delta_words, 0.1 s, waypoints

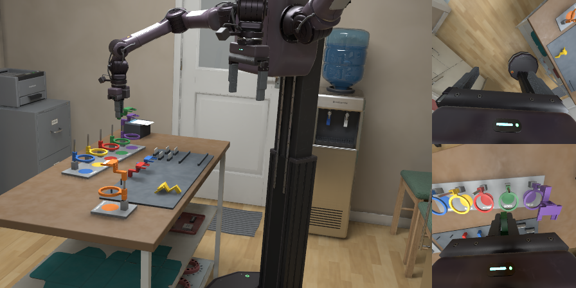R -398 469 1992, 1 100 -1, 32 1 95, 13. L 88 202 1187, 0 100 0, -53 0 85, 110. Base. Camera 661, 1 28 96, 100 -5 0

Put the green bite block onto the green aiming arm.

R left 20 down 1 away 16 cw 1 tipright 2 close 13 L near 1 tipaway 0 B501501500
